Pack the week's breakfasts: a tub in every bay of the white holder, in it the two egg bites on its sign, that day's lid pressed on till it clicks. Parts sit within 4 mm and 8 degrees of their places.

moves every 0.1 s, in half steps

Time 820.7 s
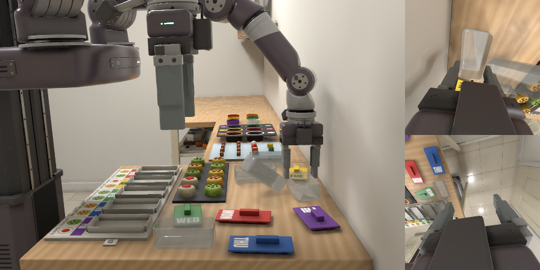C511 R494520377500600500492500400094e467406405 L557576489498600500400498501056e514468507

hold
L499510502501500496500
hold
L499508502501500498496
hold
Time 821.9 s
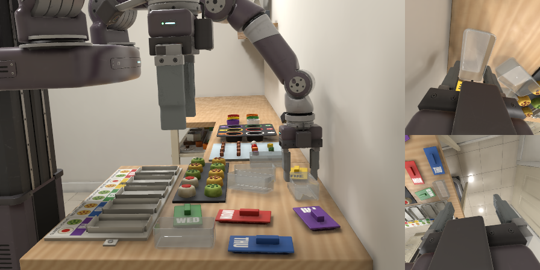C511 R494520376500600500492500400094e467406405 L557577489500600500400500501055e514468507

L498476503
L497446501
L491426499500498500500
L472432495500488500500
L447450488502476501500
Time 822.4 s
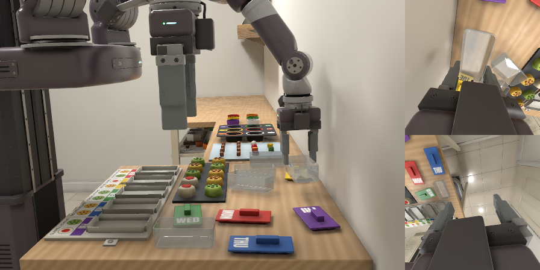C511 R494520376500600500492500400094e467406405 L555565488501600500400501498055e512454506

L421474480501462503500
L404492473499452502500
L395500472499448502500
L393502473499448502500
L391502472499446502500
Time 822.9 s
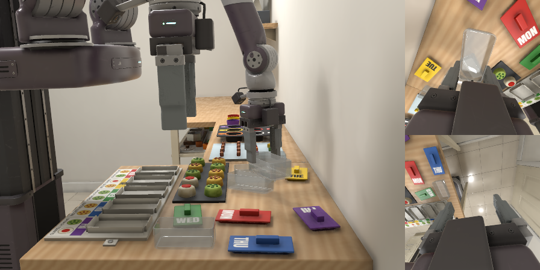C511 R494520376500600500492500400094e467406405 L532562481501600500410501457055e503443498

L392502470499446502500
L392502470499446502500
L391504472499446502500
L392504470498448503500
L392502470498448503500
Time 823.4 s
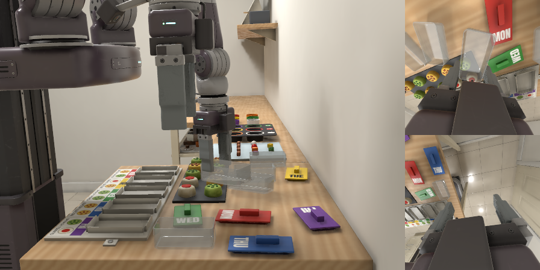C511 R494520376500600500492500400094e467406405 L504563472501600500441501419055e489438486

L392502470499446502500
L392502470499446502500
L400502473499452502500
L414502477499458502500
L438502484500468500500
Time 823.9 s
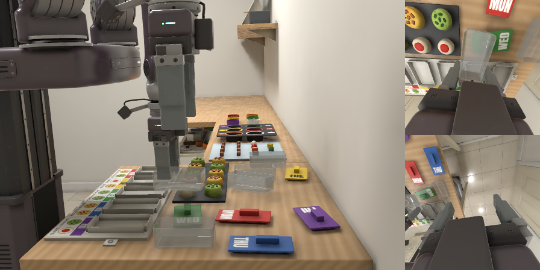C511 R494520376500600500492500400094e467406405 L478564464500600500482500402055e472437475

L461500490500480500500
L482498495500490500500
hold
hold
hold
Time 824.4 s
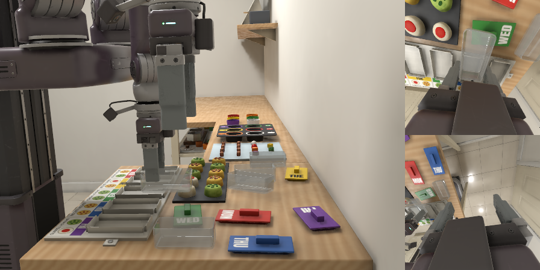C511 R494520377500600500492500400094e467406405 L473564463500600500492500400055e469437473

B499500500
B490500500
B475500500
L492498502 B461500500
B455500500
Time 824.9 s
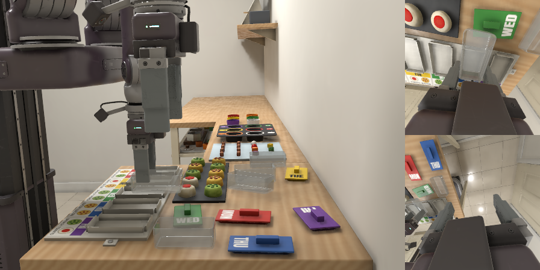C511 R487521377500600500492500400094e457406406 L465564463499600500492500400055e459437473

B458500499
B470500499
B487500500
hold
hold
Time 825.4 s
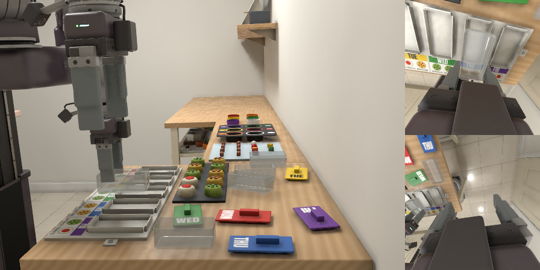C511 R471520378501600500492500400094e445407407 L450564464500600500492500400055e447437474

hold
hold
hold
hold
hold
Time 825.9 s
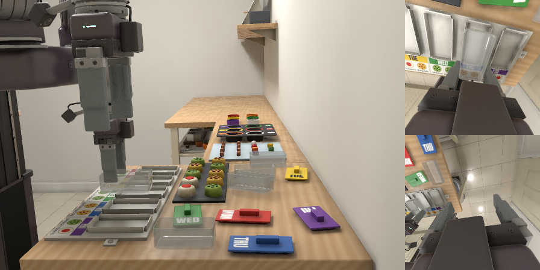C511 R472520378501600500492500400094e445406407 L450564465500600500491500400055e447437474

hold
hold
L501502503
L501512503
L506526502
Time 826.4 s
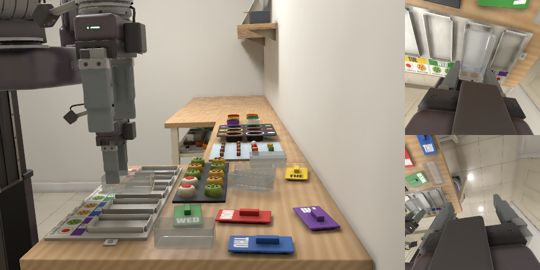C511 R473520378500600500492500400094e445406407 L451565465500600500492500400055e447439474

Re500502500 L509536501e518534481
L509538501e518538481
L505534503e509534487
L502528501e506528492
hold
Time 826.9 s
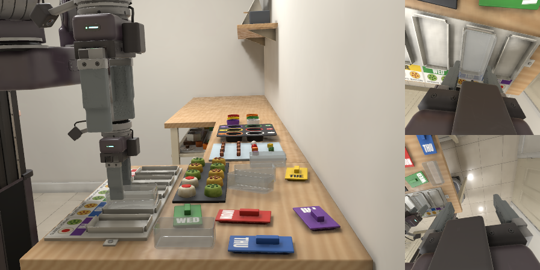C511 R472520378500600500492500400094e445406407 L453574465500600501492501400056e450447470

L503508502499500502513
hold
hold
L500500500
hold
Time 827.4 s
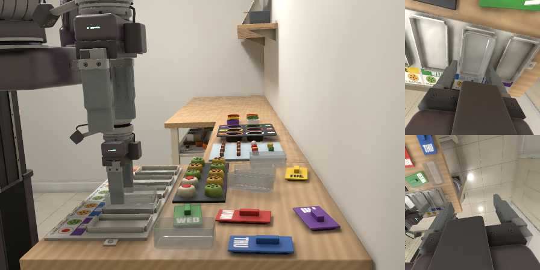C511 R473521378500600500492500400094e445406407 L454575464499600500492500400069e451448470

hold
hold
hold
hold
R504510512500500500475 L499484502
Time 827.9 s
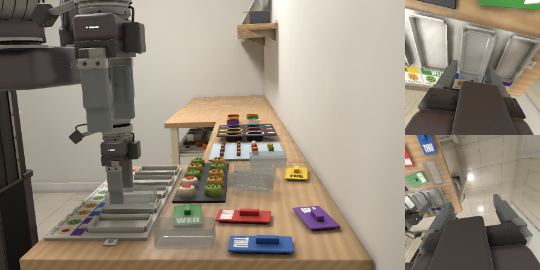C511 R473520378500600500492500400094e445406407 L453575464500600500492500400069e451448470

R508524524 L502470504
R514544546e514510497 L518458510500504500500e506462526
R522562563e548532501 L538454516500508500500e520460538
R527576574e560544505 L566462528500514500500e544468545
R529580575500502500500e563554511 L587474535500518500500
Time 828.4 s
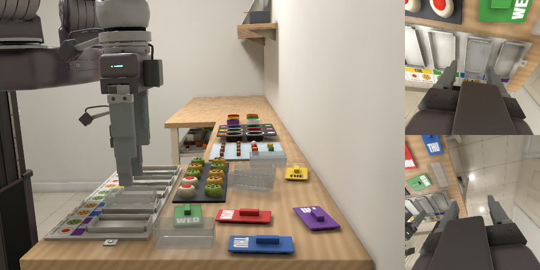C511 R477534390500600500492500400069e455413408 L461566468500600500486500401069e456439477

R530582576 L599482536500520500500
R529582578 L601486537502522501500
R526582578 L601486537500522500500
R525580577 L598486540500522500500
R524576575 L598486540501522498500
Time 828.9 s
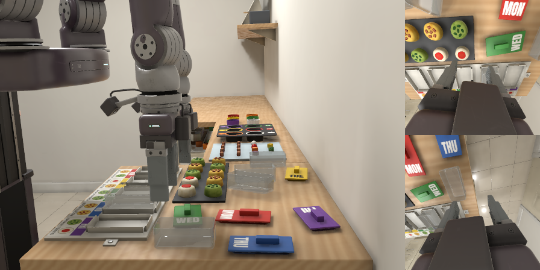C511 R485556410499600500491500400069e472431416 L487562477499600500467499406069e473437490

R524572567499502497500 L598486540501520498500
R520554552 L595488538501520498500
R514534533 L584488533501518498500
R506514516 L561490524501514498500
R501502506500500500500 L535494516501508498500
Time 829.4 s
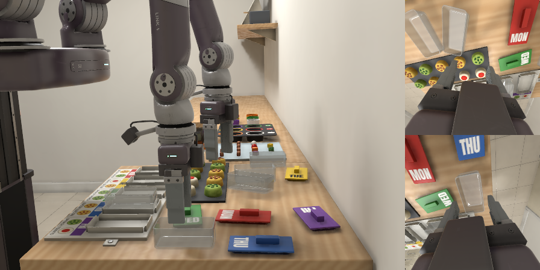C511 R489569422500600500490500400069e480443424 L510559486499600500451499413069e483438501

Re484504506 L517496507e499510512
Re484504506 L505498503
Re485504504
R499498502e485504504
Re485504504
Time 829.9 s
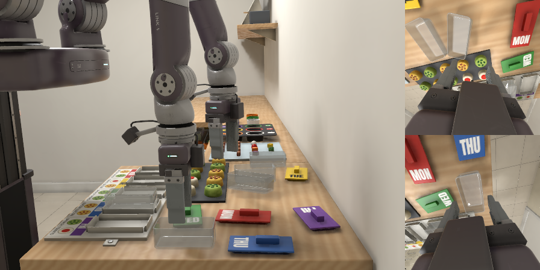C511 R489569422500600500490500400069e480443424 L512559487500600500450500413069e483440503

Re485504504
Re485504504
Re485504504
R495496504 L497498501
Re484502506
Re484502506
Re488502504
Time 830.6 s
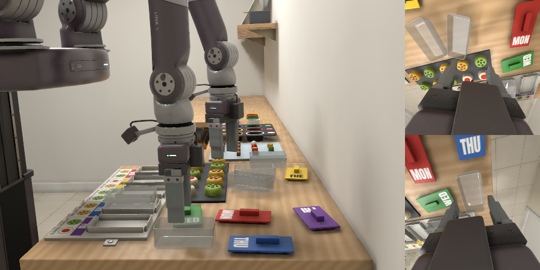C511 R489569422500600500490500400069e479443424 L512559487500600500450500413069e483440503

Re488502504
Re488502504
R496498502
Re488502504
R502502501
R506508499
R507518500
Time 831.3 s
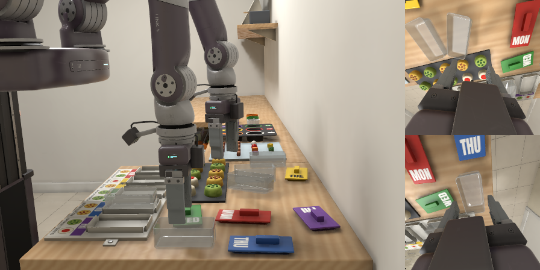C511 R489570422500600500490500400069e479444424 L512559487500600500450500413069e483440503

R507530500
R504534501e500538500 Le501502498
R499528502
R497514501
R497504501
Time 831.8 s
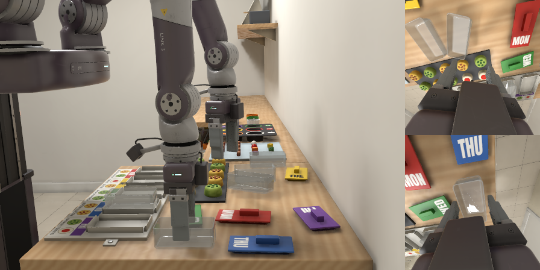C511 R490577421500600500490500400069e480451424 L512559487500600500450500413069e483439503

R499500502
hold
hold
R498498503500498500484
hold
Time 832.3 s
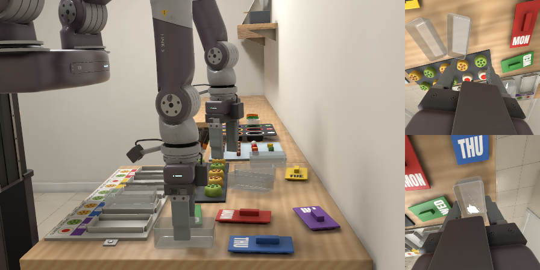C511 R490577422500600500491500400055e480451424 L512559487500600500450500413069e483440503

R497498501
hold
hold
R499498502500500500497
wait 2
R495486504
R491472506
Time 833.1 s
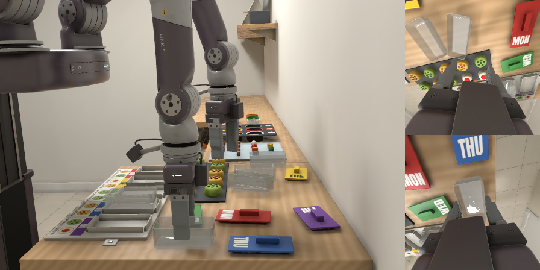C511 R490576422500600500491500400055e480450424 L512559487500600500450500413069e483440503

R474460516
R452454528e495454514 Le499502502
R431460540e494460520
R420474547e493474524 Le502502501
R413484550
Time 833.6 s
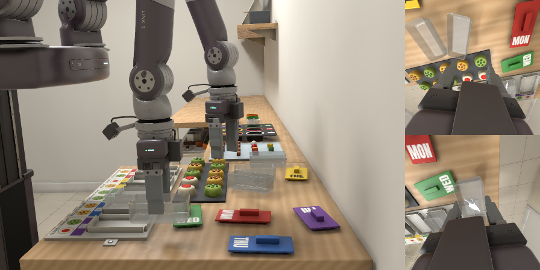C511 R477567429500600500491500400055e478440428 L512559487500600500450500413069e483440503

R413488550
R417492547500498500500
R425492543
R444494532
R465496520
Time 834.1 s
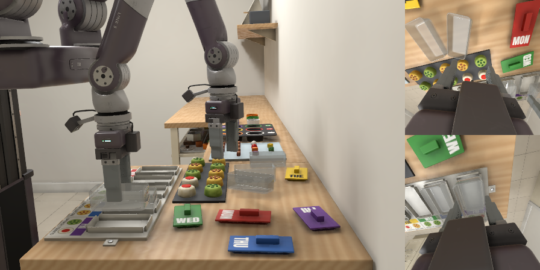C511 R457565439501600499492499400055e476441438 L512559487500600500450500413069e483440503

R482498509
R493498503502500501500
hold
hold
hold
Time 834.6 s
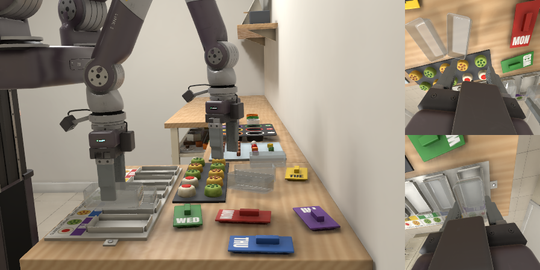C511 R455565440500600500492500400055e476442438 L512559487500600500450500413069e483440503

hold
hold
hold
R501500503
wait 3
R502512497
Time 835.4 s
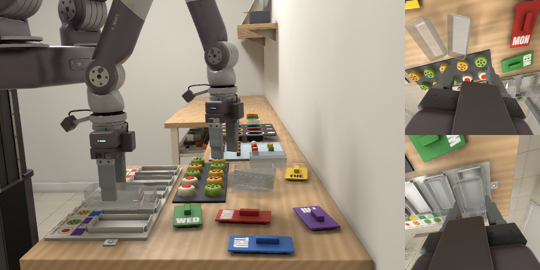C511 R455565441500600500492500400055e476442439 L512559487500600500450500413069e483440503

R506526495
R508534496
R507536497
R503532499
R499524502
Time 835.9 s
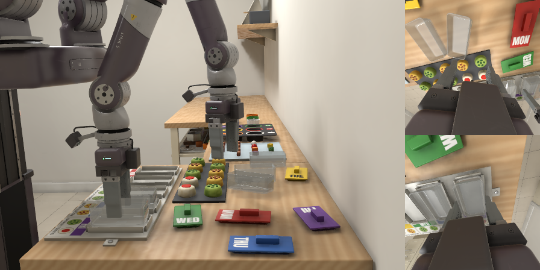C511 R457574439500600500492500400055e478451437 L512559487500600500450500413069e483440503

R497512501
R497504501498498499514
hold
R499502502500500500500
hold
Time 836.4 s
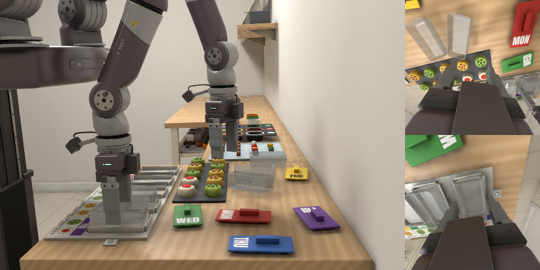C511 R457576439500600500492500400069e479453437 L512559487500600500450500413069e483440503

hold
hold
R497482501 L507504505
R498464496 L517510507
R496448481 L534522514
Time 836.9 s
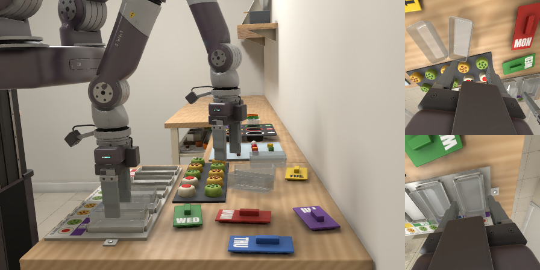C511 R457571439500600500492500400069e478449436 L514561488499600500450500413069e484441503

R491440460 L549532517
R485450429 L555536518
R480468404500500500460 L555534518
R476480389500500500460 L543526512
R475484388498500499468 L526516508
